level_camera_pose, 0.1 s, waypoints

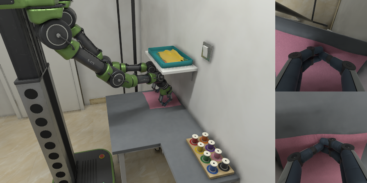R 179 764 1136, -1 100 0, -98 -1 -21, 0, tips 0 -3 139, 12 5 142, -12 5 143. L 143 764 1336, -2 100 -1, 93 2 37, 0, tips 0 3 138, 12 -4 142, -12 -4 142. Base. Camera 777, -2 50 87, 100 3 0
R545691534499600500402499479000t500500500i500500500m500500500 L536691584498600499593502537000t500500500i500500500m500500500 B500500500

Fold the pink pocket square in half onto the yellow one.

R545691534499600500402499479003t500492505i500506504m500506503 L535691584498600499593502537004t500508505i500495503m500495503 B500499500
